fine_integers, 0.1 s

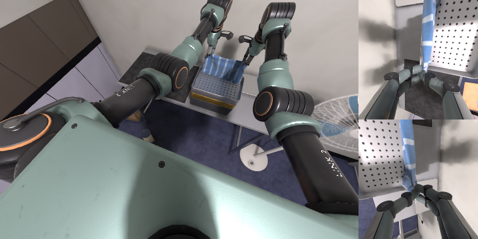R 763 -94 1101, 36 0 -93, 93 0 36, 0, tips 0 -8 144, 12 1 146, -12 2 146. L 763 99 1103, 34 0 -94, -94 -1 -34, 0, tips 0 8 144, 12 0 145, -12 -2 145. Base. Camera 115 24 1519, 42 17 -89, 37 -93 0
76342,-9369,110126,20207,20224,3721,0,0,-813,14379,1151,79,14588,-1152,223,14571,76266,9938,110269,-20369,20245,-3567,0,0,822,14364,1152,-41,14494,-1151,-208,14482,0,0,0

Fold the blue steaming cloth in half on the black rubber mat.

73913,-9313,106369,20610,20619,3091,0,0,1586,12962,1151,-1963,13446,-1151,-1688,13466,73897,10074,106509,-20818,20684,-2854,0,0,-1465,13019,1151,1801,13391,-1151,1563,13474,8,16,0
